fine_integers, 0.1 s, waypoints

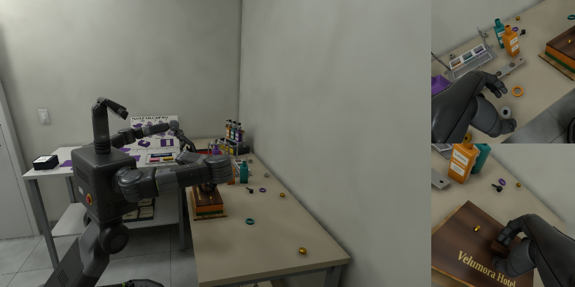R 431 -195 89, 2 -1 -100, 82 -57 2, 29, tips 15 25 124, 23 69 125, 6 69 125, -10 41 63, -22 40 57. L 588 143 143, -29 -18 -94, -68 73 7, 50, tips 15 -14 125, 24 -79 125, 6 -79 125, -10 -40 66, -21 -39 60. Base. Camera -337 -991 719, 69 65 -32, 69 -73 0
43073,-19497,8914,27711,14468,180,2930,1467,2463,12405,2321,6900,12512,637,6887,12482,-1027,4070,6324,-2160,3956,5722,58774,14264,14304,10400,-25947,877,4979,1541,-1432,12457,2368,-7919,12516,618,-7903,12529,-955,-3999,6601,-2108,-3889,5958,0,0,0

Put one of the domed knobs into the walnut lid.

43142,-21028,12007,27770,14342,193,2985,1483,2406,12408,2318,6928,12533,631,6922,12495,-1026,4059,6461,-2147,3946,5860,58769,14303,14313,10508,-25927,1049,4926,1520,-1412,12458,2365,-7926,12513,623,-7990,12523,-956,-4002,6529,-2085,-3890,5960,1,-38,12
